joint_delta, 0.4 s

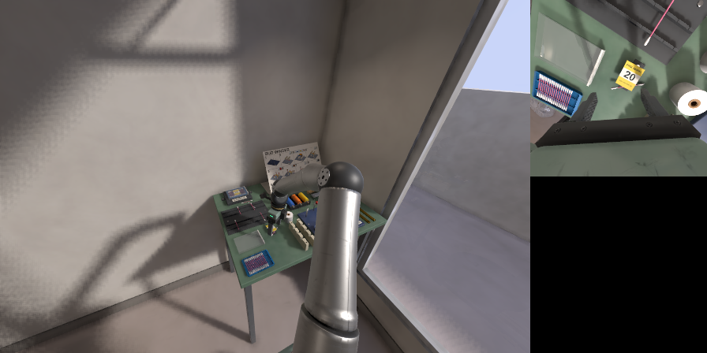R joints 45 44 33 96 -21 52 -40, 542 -176 52, -4 13 -99, 57 -81 -13, 79. Torso joints 535. Base. Camera 15 112 719, 77 -35 -53, -41 -91 0

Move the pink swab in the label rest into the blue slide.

R482530492440483552471500 B500500500
